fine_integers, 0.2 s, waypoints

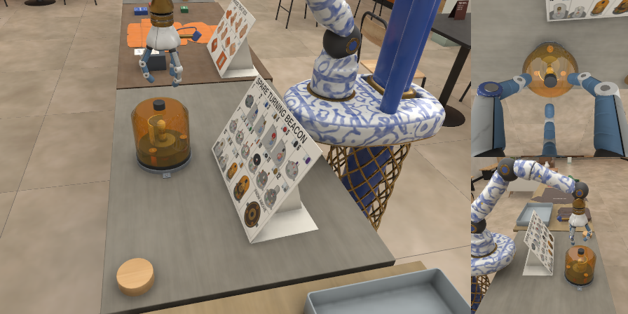R 595 11 280, 1 0 -100, 50 87 1, 66, tips 0 -41 146, 36 20 146, -35 21 146. Base. Camera 633 984 722, -20 -77 -60, -97 22 4
59506,1097,28018,8038,30267,110,6602,0,-4086,14640,3576,2035,14630,-3548,2061,14621,0,0,0

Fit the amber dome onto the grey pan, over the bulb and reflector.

59098,1148,28693,8040,30329,87,6651,0,-4103,14604,3608,2036,14636,-3582,2074,14627,-4,-1,1
